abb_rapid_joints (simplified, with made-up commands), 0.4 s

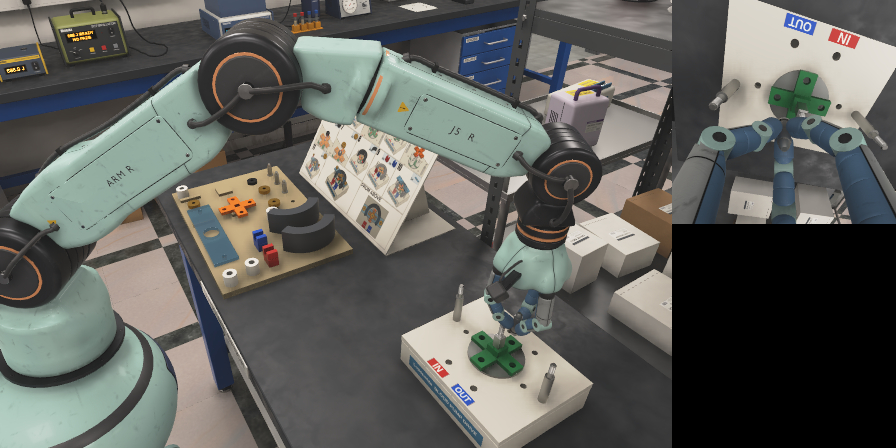R joints 48 46 64 5 67 -109, 422 -468 158, 0 1 -100, 51 86 0, 5, tips 0 -10 146, 9 6 146, -10 5 146. Torso joints 302. Base. Camera -112 -650 691, 58 58 -58, 70 -72 -3
MoveAbsJ [47.8,45.7,64.0,4.9,66.6,-108.9], v10, fine, tool0;
g_MoveTo 5.5;
Set_thumb [0.0,-10.5,146.0];
Set_index [9.1,5.6,146.4];
Set_middle [-9.7,5.4,146.2];
Set_torso [302.2];
Set_base [0.0,0.0,0.0];

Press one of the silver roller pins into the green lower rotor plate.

MoveAbsJ [47.9,50.0,64.6,4.9,61.5,-109.7], v150, fine, tool0;
g_MoveTo 7.5;
Set_thumb [0.0,6.3,135.9];
Set_index [-12.1,-8.2,130.4];
Set_middle [13.1,-6.0,130.2];
Set_base [-0.2,-0.1,0.0];
